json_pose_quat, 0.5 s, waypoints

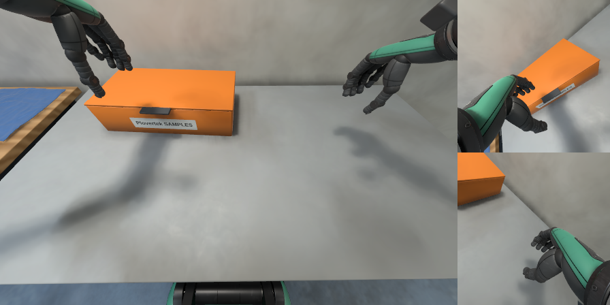R 504 -299 162, -1 0 -100, 99 14 -1, 52, tips 14 14 124, 21 80 125, 4 80 125, -13 81 121, -28 83 109. L 485 218 226, 0 -1 -100, -100 7 0, 80, tips 15 0 124, 21 -94 126, 4 -94 125, -13 -94 122, -27 -94 107. Base. Head 0 38. Camera 197 0 368, 60 0 -80, 0 -100 0
{"right": {"position": [0.504, -0.299, 0.162], "rotation": [0.003, -0.656, -0.755, 0.006], "gripper": 0.052, "thumb": [0.014, 0.014, 0.124], "index": [0.021, 0.080, 0.125], "middle": [0.004, 0.080, 0.125], "ring": [-0.013, 0.081, 0.121], "little": [-0.028, 0.083, 0.109]}, "left": {"position": [0.485, 0.218, 0.226], "rotation": [0.004, 0.682, -0.732, 0.004], "gripper": 0.080, "thumb": [0.015, 0.000, 0.124], "index": [0.021, -0.094, 0.126], "middle": [0.004, -0.094, 0.125], "ring": [-0.013, -0.094, 0.122], "little": [-0.027, -0.094, 0.107]}, "base": [0.000, 0.000, 0.000], "head": [-0.001, 0.665]}

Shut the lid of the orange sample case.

{"right": {"gripper": 0.051, "thumb": [0.015, 0.013, 0.124], "middle": [0.004, 0.081, 0.125]}, "left": {"position": [0.486, 0.220, 0.225], "thumb": [0.015, 0.000, 0.125], "ring": [-0.013, -0.095, 0.122], "little": [-0.028, -0.096, 0.107]}, "head": [0.001, 0.665]}
